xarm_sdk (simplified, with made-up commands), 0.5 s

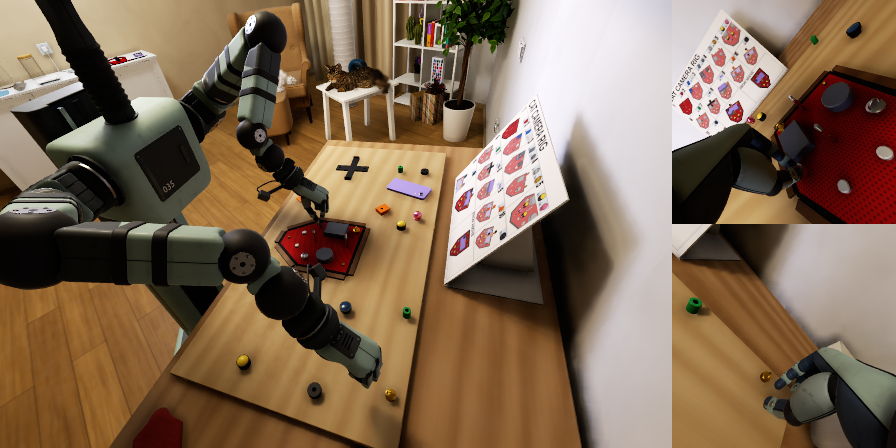R 655 -264 79, 0 0 -100, 99 -10 0, 5, tips 13 26 104, 13 52 105, 5 37 62, -8 34 55. L 434 98 51, 3 0 -100, -100 -9 -3, 0, tips 13 -32 104, 14 -44 105, 6 -38 53, -8 -36 48. Base. Camera 743 -467 590, -32 68 -66, 94 33 -11
right.set_servo_cartesian([654.5, -264.5, 78.9, 179.9, 0.0, 84.2])
right.set_gripper_position(57)
right.move_thumb(12.8, 26.4, 104.2)
right.move_index(13.2, 52.0, 105.1)
right.move_middle(5.3, 36.9, 61.8)
right.move_ring(-8.1, 33.6, 55.5)
left.set_servo_cartesian([434.3, 98.3, 50.6, -178.3, -0.3, -84.8])
left.set_gripper_position(0)
left.move_thumb(12.7, -32.2, 104.3)
left.move_index(13.8, -44.2, 105.5)
left.move_middle(5.6, -37.9, 53.5)
left.move_ring(-8.2, -35.7, 47.6)
base.move(0.0, 0.0, 0.0)

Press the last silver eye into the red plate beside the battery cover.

right.set_servo_cartesian([654.6, -263.8, 78.8, 179.9, 0.0, 84.3])
right.set_gripper_position(56)
right.move_thumb(12.8, 26.0, 104.2)
right.move_index(13.1, 51.9, 105.1)
right.move_middle(5.2, 37.1, 61.5)
right.move_ring(-8.1, 33.6, 55.6)
left.set_servo_cartesian([435.0, 99.4, 45.1, -177.5, 0.3, -86.8])
left.move_thumb(13.3, -40.6, 101.4)
left.move_index(15.4, -35.9, 102.1)
left.move_middle(5.6, -37.9, 53.4)
